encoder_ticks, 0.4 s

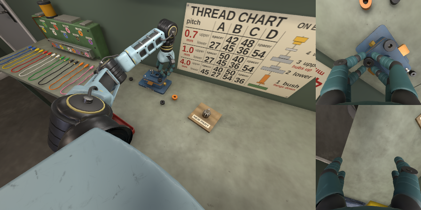R joints 168 50 -146 116 -47 87 172, 376 -249 270, -1 0 -100, 66 75 -1, 112, tips 19 -66 131, 19 66 131, -19 66 131, -19 -66 131. L joints 54 54 -33 76 -117 108 163, 520 437 88, 0 0 -100, -91 41 0, 9, tips 19 13 131, 19 -12 131, -19 -13 131, -19 14 131. Torso joints 681. Base. Head 47 52. Camera 104 55 513, 42 44 -79, 73 -68 0
3961,2613,381,3366,1516,3037,4004,112,19,-66,131,19,66,131,-19,66,131,-19,-66,131,2658,2663,1672,2916,712,3281,3901,9,19,13,131,19,-12,131,-19,-13,131,-19,14,131,681,0,0,2048,2580,2645

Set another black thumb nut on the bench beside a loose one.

3961,2613,381,3366,1516,3037,4004,112,19,-66,131,19,66,131,-19,66,131,-19,-66,131,2673,2662,1672,2914,713,3295,3900,10,19,14,131,19,-13,131,-19,-13,131,-19,13,131,681,0,0,2048,2580,2645
